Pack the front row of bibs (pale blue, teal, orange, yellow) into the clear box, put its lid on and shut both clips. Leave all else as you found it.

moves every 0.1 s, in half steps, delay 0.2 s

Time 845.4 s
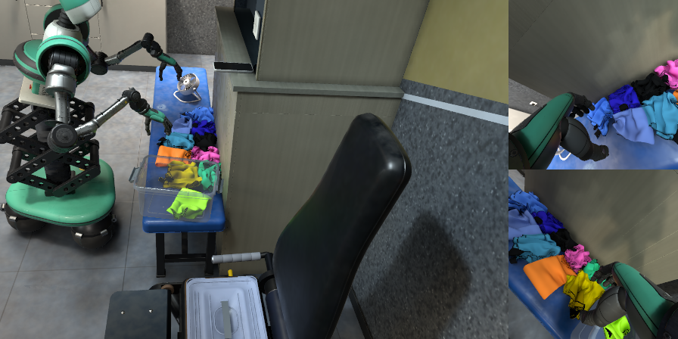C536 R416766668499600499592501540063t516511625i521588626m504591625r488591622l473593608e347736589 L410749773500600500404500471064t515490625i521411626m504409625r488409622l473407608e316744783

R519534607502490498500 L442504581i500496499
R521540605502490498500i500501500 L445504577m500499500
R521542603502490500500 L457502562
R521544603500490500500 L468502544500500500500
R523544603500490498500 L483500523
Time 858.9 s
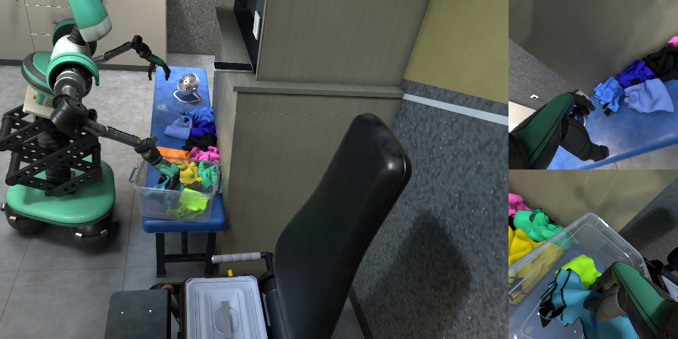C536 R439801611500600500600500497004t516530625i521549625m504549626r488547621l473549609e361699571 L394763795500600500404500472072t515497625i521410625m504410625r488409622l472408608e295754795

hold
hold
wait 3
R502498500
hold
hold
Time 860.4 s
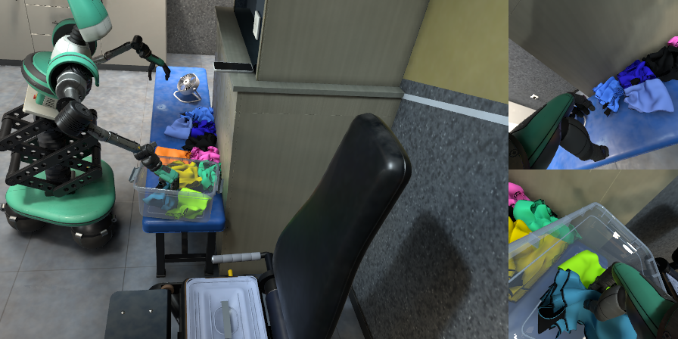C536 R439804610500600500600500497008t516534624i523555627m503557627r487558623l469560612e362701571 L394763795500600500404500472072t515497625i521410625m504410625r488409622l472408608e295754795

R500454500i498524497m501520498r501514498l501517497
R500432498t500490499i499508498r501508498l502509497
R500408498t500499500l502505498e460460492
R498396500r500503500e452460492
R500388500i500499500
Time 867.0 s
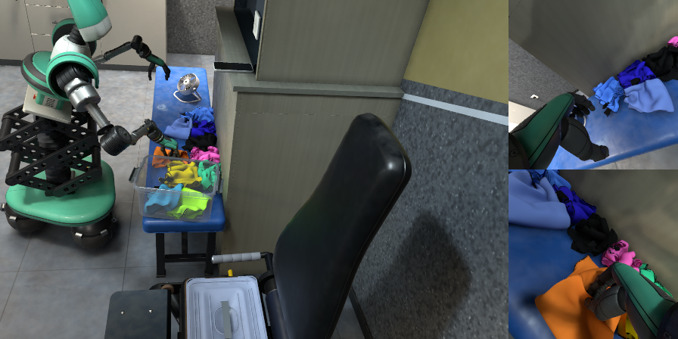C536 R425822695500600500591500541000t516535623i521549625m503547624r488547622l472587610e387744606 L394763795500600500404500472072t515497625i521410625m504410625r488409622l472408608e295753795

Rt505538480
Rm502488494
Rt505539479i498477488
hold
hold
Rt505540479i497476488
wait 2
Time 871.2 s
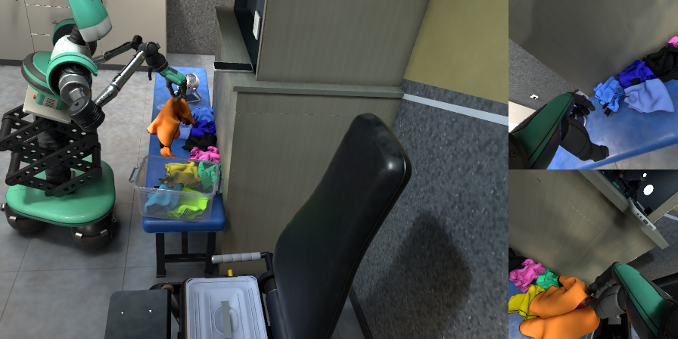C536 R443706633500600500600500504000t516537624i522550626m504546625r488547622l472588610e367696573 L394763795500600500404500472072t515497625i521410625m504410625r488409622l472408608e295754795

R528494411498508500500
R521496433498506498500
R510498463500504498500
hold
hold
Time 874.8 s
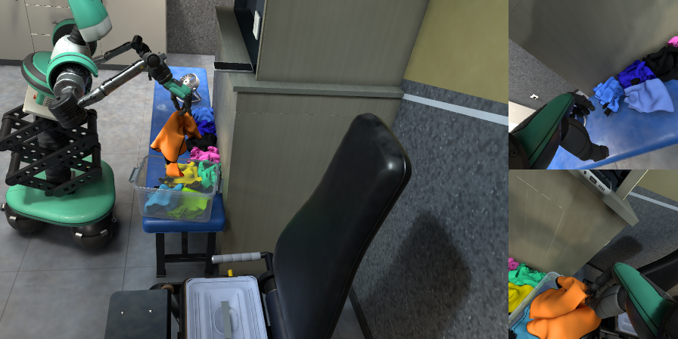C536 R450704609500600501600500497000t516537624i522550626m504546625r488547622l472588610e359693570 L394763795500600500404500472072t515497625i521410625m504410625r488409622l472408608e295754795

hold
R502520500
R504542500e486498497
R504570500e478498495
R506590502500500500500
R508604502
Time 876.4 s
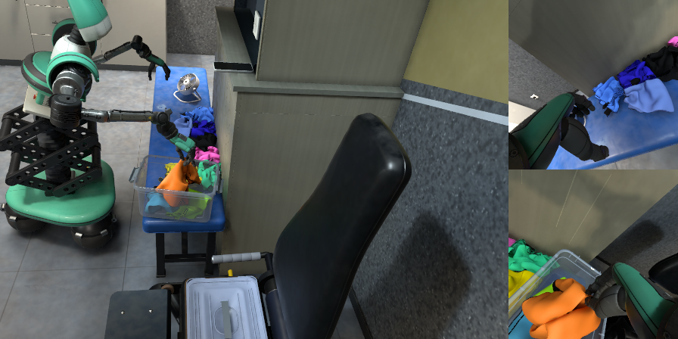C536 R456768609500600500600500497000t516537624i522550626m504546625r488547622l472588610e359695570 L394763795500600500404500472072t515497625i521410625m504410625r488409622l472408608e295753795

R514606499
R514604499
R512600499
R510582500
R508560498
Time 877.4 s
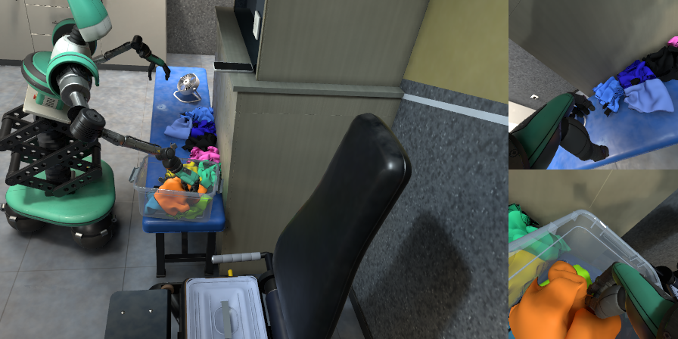C536 R460804609500600500600500497000t516537624i522550626m504546625r488547622l472588610e372710576 L394763795500600500404500472072t515497625i521410625m504410625r488409622l472408608e295753795

hold
hold
R502498500
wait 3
R498492500t503534483i497480490m501494495r499504501 L510510490
R498484500t500509496i499505500m500514501r498515503l500503499 L521524477
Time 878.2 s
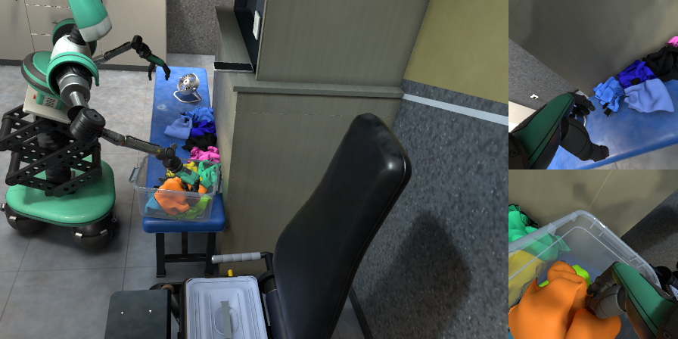C536 R461803609500600500600500497000t516537624i522550626m504546625r488547622l472588610e372710576 L394763795500600500404500472072t515497625i521410625m504410625r488409622l472408608e295753795

R500478500t499477502i500530502m499536503r499535503l501504499 L536540462500502500500
R500474500t499464501i499533500m500536501r498539500l501504499 L546554454
R500454500t499462501i499527499m500525499r500528498 L554560446
R500430498t500481499i499516498m501513498r501512497 L555562443
R500406500t500494499 L555562441
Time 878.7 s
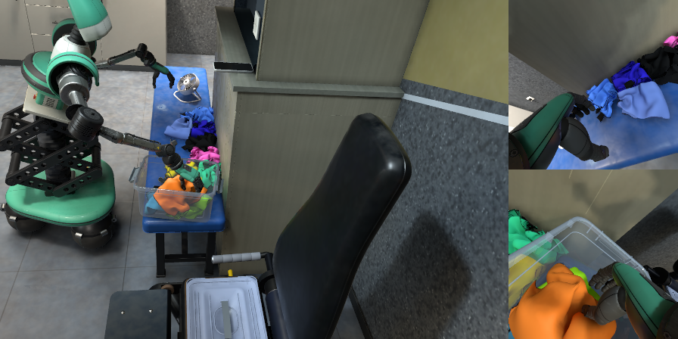C536 R460797609500600500600500497060t515509625i521583627m504584627r486587624l472591609e370707575 L403775786500600500404500473072t515497625i521410625m504410625r488409622l472408608e302757792

R500394500i500503499m500503499r501501499 L555564443
R500386502t500501500 L555564443
R498390506 L555564443500502498500
R493402524500506502500 L553562444
R486420549500514502500 L552558448
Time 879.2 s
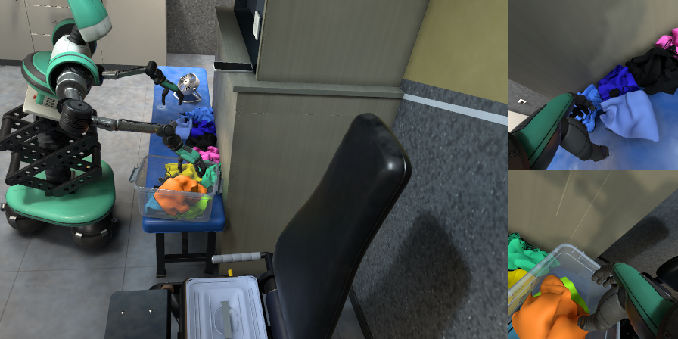C536 R460770609500600500600500497072t515503624i521590625m504590625r487591622l473591609e363698571 L418791771500600500404500474072t515497625i521410625m504410625r488409622l472408608e314763782

R477452577500522500500 L542548458
R472480597500530500500 L529534471498500500500
R469500606500532500500 L513516485
R469508608500532500500e572544537
R467510608500532500500 L500500500
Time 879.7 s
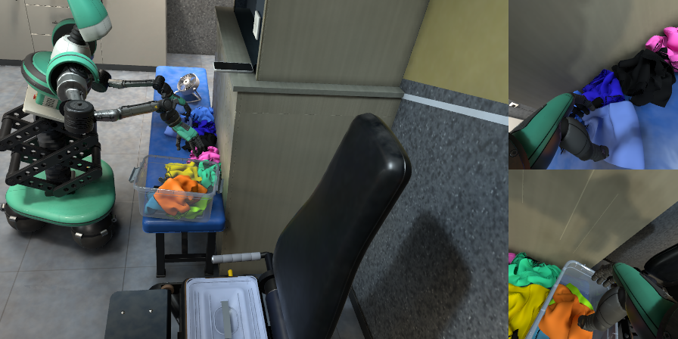C536 R455759629500600500597500476071t515504624i521590625m504590625r487591622l473591609e370702574 L427802761500600500403500474072t515497625i521410625m504410625r488409622l472408608e322766775

R469508608500532500500
R469522606500532502500
R470532599500534502500
R474552585500536502500
R479574569500538500500e548554580
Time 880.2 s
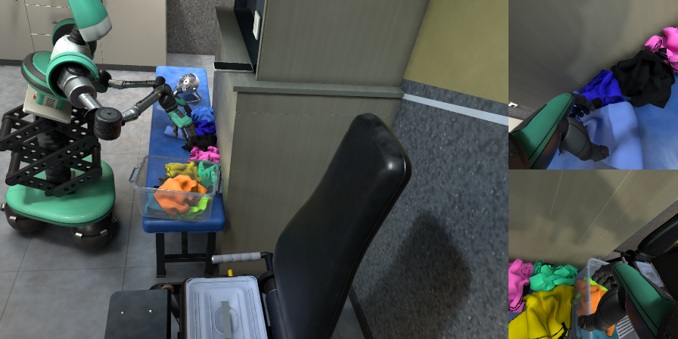C536 R447764657500600500586500449071t515504624i521590625m504590625r487591622l473591609e391716591 L427802761500600500403500474072t515497625i521410625m504410625r488409622l472408608e322766774

R484594547500536500500
R489602531500534500500
R493608520502532500500
R495606516502530500500
R497588512500524500500e500538538
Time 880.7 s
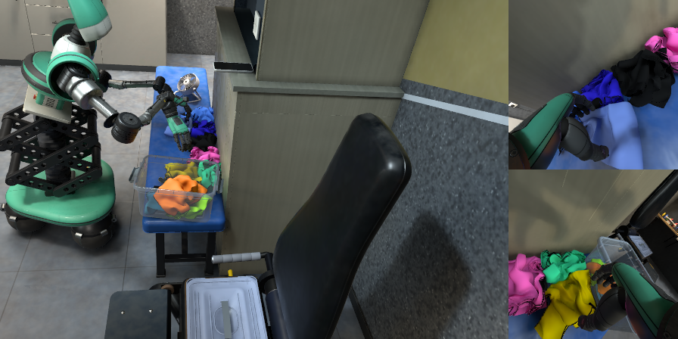C536 R443788669500600500566500425071t515504624i521590625m504590625r487591622l473591609e397730608 L427802761500600500403500474072t515497625i521410625m504410625r488409622l472408608e322766774

R496564508500518500500e501524530
R498532504500510500500
hold
hold
hold
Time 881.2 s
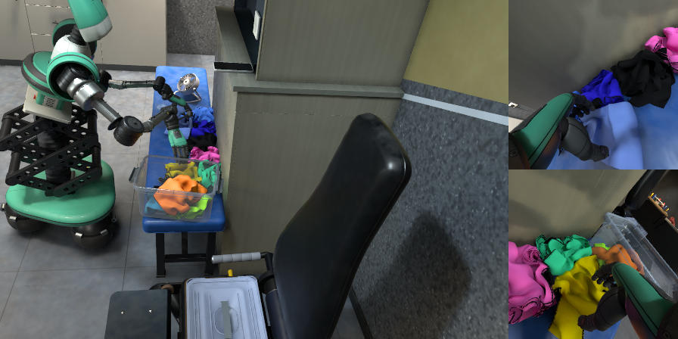C536 R442802671499600500554500416071t515504624i521590625m504590625r487591622l473591609e397737615 L427802761500600499403500474072t515497625i521410625m504410625r488409622l472408608e322766774

R500526500t500503500i500497500m500497500r500498500l500497501 L500526498t500499500i500504500m500503500r500503500l500502501
R500552500t500505500i500495500m500495500r500495500l499495501 L500552498t500497500i500506500m500505500r500505500l500505501
R500572500t500505500i500494500m500495500l499496500 L500572496i500506500m500505500r500505500
R500572502t500505500i500495500m500495500r500495500l500499499 L502572496t500497500i500506500m500505500r500505500l500505500
R498564500t500504500i500495500m500495500r500495500 L502562494t500497500i500505500m500505500r500505500l500505500
R498548500t500504500i500495500m500495500r500495500l499503498 L500548496t500497500i500505500m500505500r500505500l500505500
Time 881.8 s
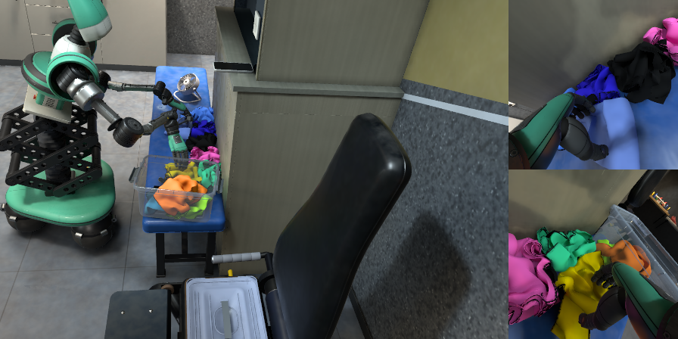C536 R442813671499600500555500416062t515508624i521584625m504585625r487586622l473583611e395741618 L427813760500600499403500474064t515494625i521416625m504415625r488414622l473413609e321767772

R500524500t500504500i500495500m500495500r500495500l499508498e500504508 L500526498t500497500i500505500m500505500r500505500l500505500
Rt500504500i501495500m500495500r500495500 Lt500497500i500505500m500505500r500505500l500505500
R500500500t500504500i501495500m500495500r500495500 Lt500496500i500505500m500505500r500505500l500505500
R500500498t500504500i500495500m500495500r500495500 Lt500496500i500505500m500505500r500505500l500505500
Rt500504500i500495500m500495500r500495500 Lt500495500i500504500m500505500r500505500l500505500
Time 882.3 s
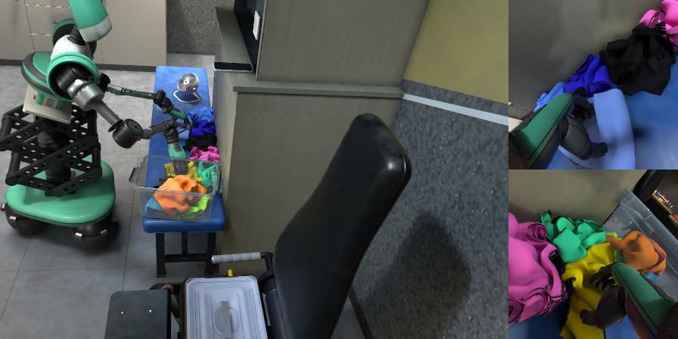C536 R442821671500600500555500416048t515514624i521577625m504577625r487578622l473589609e395743620 L428821760500600499403500474052t515490625i521424625m504423625r488422622l473421609e321768770

Rt500504500i500495500m500495500r500495500 Lt500495500i500504500m500505500r500505500l500505500
Rt500504500i500495500m500495500r500495500 Lt500495500i500504500m500505500r500505500l500505500
Rt500504500i500495500m500495500r500495500 Lt500494500i500504500m500505500r500505500l500505500
R500502500t500504500i500495500m500495500r500495500 L500502500t500494500i500505500m500505500r500505500l500505500
R500508500t500504500i500495500m500495500r500495500 L500506500t500494500i500505500m500505500r500505500l500505500
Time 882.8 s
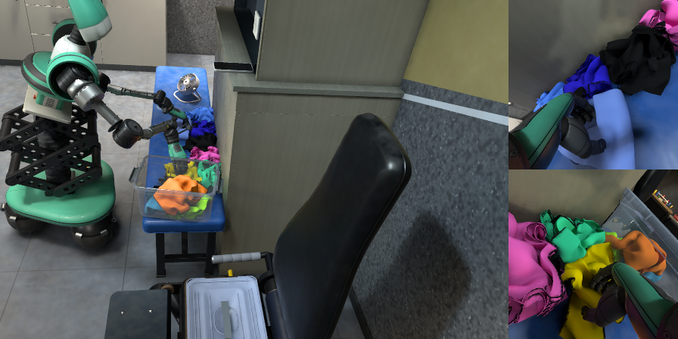C536 R442821671500600500555500416034t515520624i521569625m504569625r487570622l473590609e395743620 L428821760500600499403500474039t515484625i521430625m504431625r488430622l472429609e321768770

R500512500t499504500i500495500m500495500r500495500 L500508500t500494500i500505500m500505500r500505500l500505500
Rt499504500i500495500m500495500r500495500 Lt500493500i500505500m500505500r500505500l500505500
R498504500t500505500i500495500m500495500r500495500 L498506500t500493500i500505500m500505500r500505500l500505500
Rt500505500i500495500m500495500r500495500 Lt500492499i500505500m500505500r500505500l500505500
Rt500505500i500495500m500495500r500494500 Lt500492499i500506500m500505500r500505500l500505500
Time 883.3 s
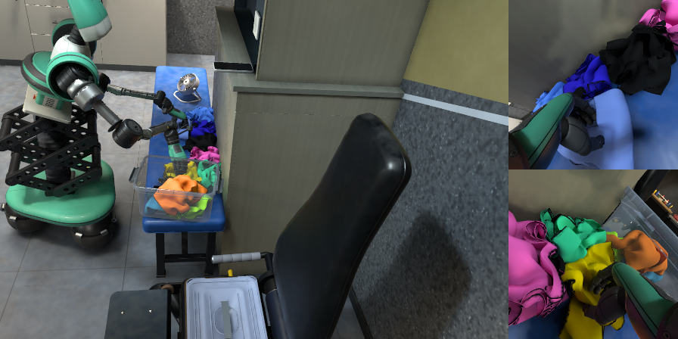C536 R442822670500600500555500416022t515525625i521561625m504562625r487563622l472590609e395744620 L428822760500600499403500474024t515477625i521437626m504438625r488437622l472437609e321768770

Rt500505500i500494500m500494500r500494500 Lt500492500i500506500m500505500r500505500l500505500
Rt500506500i500494500m500494500r500494500 Lt500494500i500506500m500505500r500505500l500505500
Rt500506499i500493499m500494499r500494500 Lt500494500i500507500m500505500r500505500l500506500
Rt500507499i500493498m500494499r500494500 Lt500492499i500507499m500505500r500505500l501506500
Rt500506499i500492498m500494499r500494500 Li500508498m500505500r500506500l501505500
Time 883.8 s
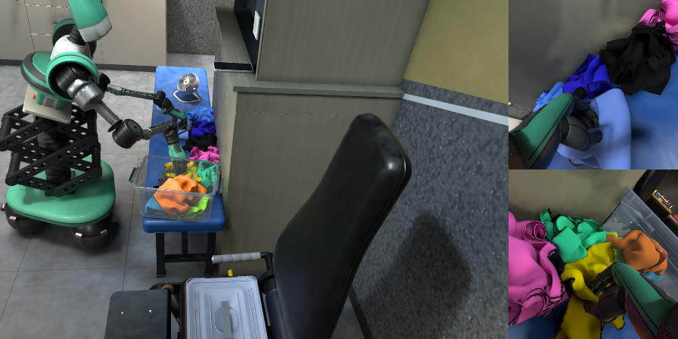C536 R442822670500600500555500416009t515531625i521555626m504555626r488554622l472590609e395744620 L428822760500600499403500474009t514469625i521444626m504446626r488445622l472445609e321768770

Rt500504500i499498500m500495500 Lt501492500m500505500r500506500
Rt500503499m500497500r500497499 Lt501497499i500502499m500501499
Rt501520494i498490496m500495498 Lt502480493i499510496m500505497
Rt504535485i498480491m501491495l500499500 Lt504465484i498519491m501510495
Rt506544476i498475487m501488492l500498501 Lt506456475i497525487m501513493
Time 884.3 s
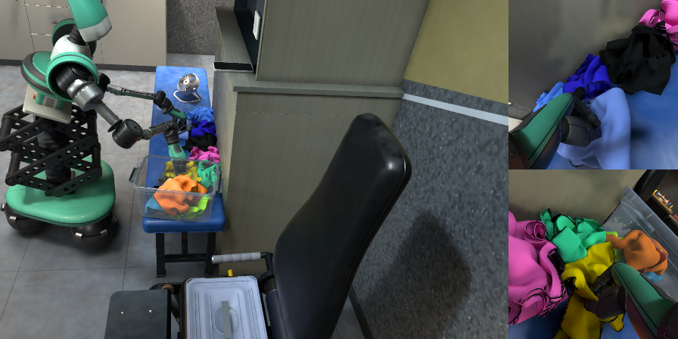C536 R442822670500600500555500416005t515532625i521553626m504550626r487548622l472590609e395744620 L428822760500600499403500474000t515465625i521449626m504451626r487453622l473451609e321768770

Rm501488493l500498501
Rt505542477l500498501
Rl501499500
hold
hold
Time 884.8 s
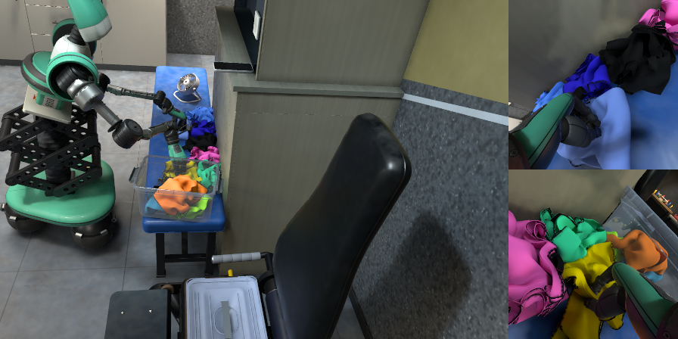C536 R442822670500600500555500416001t517535625i521551626m509550625r487548622l472588610e395744620 L428822760500600499403500474000t515464625i521450625m505451626r487452622l473451609e321768770

hold
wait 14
R500476500 L500476500
R500448498 L498444500
R502416498 L500412500
R500398496e513462473 L500396498e511488520
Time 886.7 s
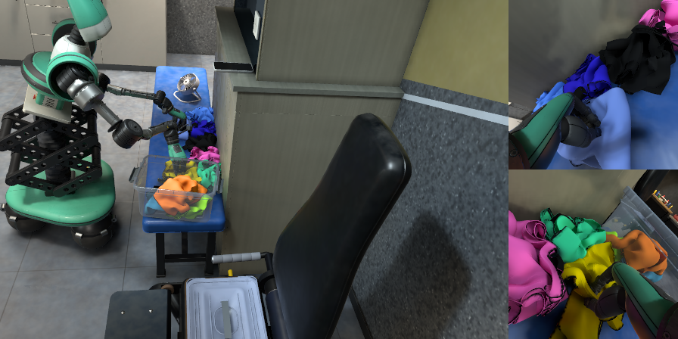C536 R442819670500600500555500416001t517535625i521552626m508551626r487548622l472586610e395742618 L428819760500600499403500474000t515464625i521450625m505450626r487452622l473451609e320768771

R500388494e515458473 L500386496
R500390492500500500500e513460473 L502386496500502500500
R500392490500494500500e509460472 L502386494500506500500
R499392486500486500500e507456468 L504386494502512500500
R499390484500480500500e502454464 L504386490500516500500
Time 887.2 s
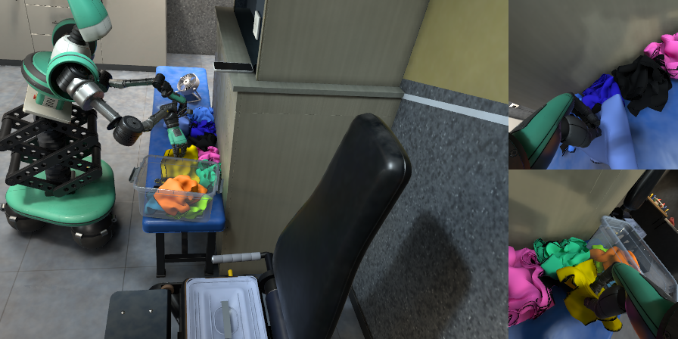C536 R442793669500600500555500416001t517535625i521552626m508551626r487548622l472586610e398732611 L428792759501600500403501475000t515464625i521450625m505450626r487452622l473451609e325765775

R499392482498478500500e500454462 L504388490500518502500
R499392480498476500500r502494497e496452462 L506386490500518500500
R499392476500476500500e492452462 L505386488500518500500
R499392476500476500500e490452462 L503386488500518500500
R499394476500476500500 L503386488500518500500
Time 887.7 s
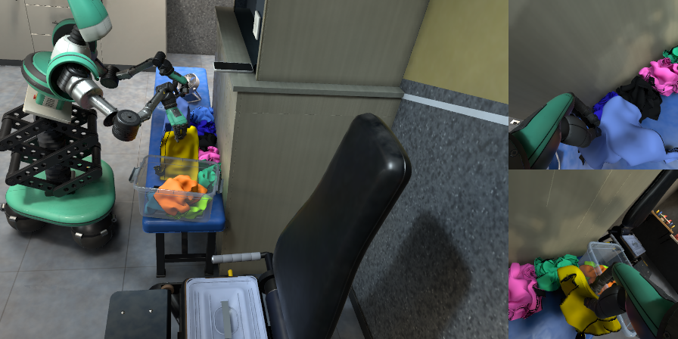C536 R442765665500600500570500428001t517535625i521552626m508550625r488547622l472586610e397720601 L429762757501600500401501489000t515464625i521450625m505450626r487452622l473451609e338757779

R501394474500476502500 L505388488500518500500
R501394472500476502500r500497498 L505388488500518502500
R498394466498474500500 L505388486500518502500
R498398460498474498500 L507388482500518500500e559420515
R500404448500472500500 L515394471500520500500e549404530
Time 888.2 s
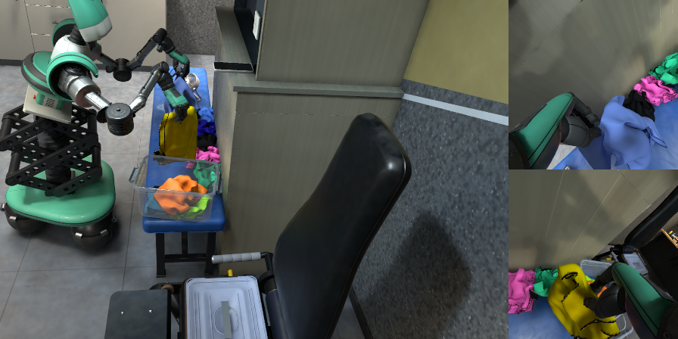C536 R442737658500600501584501445001t518535625i521552626m508550625r488545621l473586610e394709592 L430733754500600500400500505000t515464625i521450625m505450626r487452622l473451609e355744779

R499410438500472500500 L522402457500520500500e543394528
R501420424500472500500 L533418436500520500500e541396512
R500432414500472500500 L541436424500520500500e538406496
R500446406500470500500 L541460428498516500500e533434478
R499456400500472500500 L535478440498512498500
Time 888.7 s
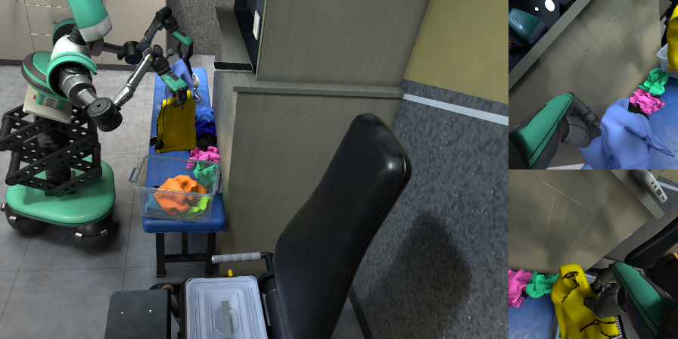C536 R442714642500600500595500468001t518535625i521552626m508550625r488545620l472586610e380700579 L436709743500600501403499523000t515464625i521450625m505450626r487452622l473451609e367718783

R499468396498474500500 L520492465
R499478396498476500500 L507496486
R500486412500480498500 L500500498
R501492434500484498500e449494488
R500496462
